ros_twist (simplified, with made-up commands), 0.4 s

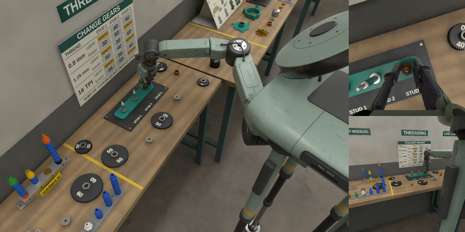R 845 42 56, 30 -1 -95, -3 -100 0, 31. Base. Camera -24 648 1015, 48 -44 -76, -68 -73 0

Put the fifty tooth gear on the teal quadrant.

twist: {linear: {x: -0.007, y: 0.001, z: 0.012}, angular: {x: 0.00, y: 0.00, z: 0.00}}
gripper: {position: 0.038}
cmd_vel: {linear: {x: 0.000, y: 0.000}, angular: {z: 0.000}}
